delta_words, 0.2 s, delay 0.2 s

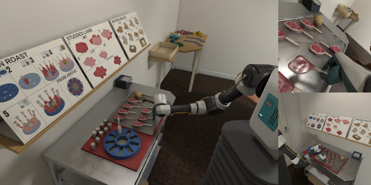R 128 850 987, -12 98 -14, 19 16 97, 0, tips 14 35 124, 16 53 125, 7 44 71, -10 40 63, -21 40 56. Base. Camera 884, 2 54 84, 100 -3 0

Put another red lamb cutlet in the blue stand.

R left 3 up 17 away 3 tipnear 3 cw 1 open 1t503512497i502489497m500500495r500500496l500501497 B500500500
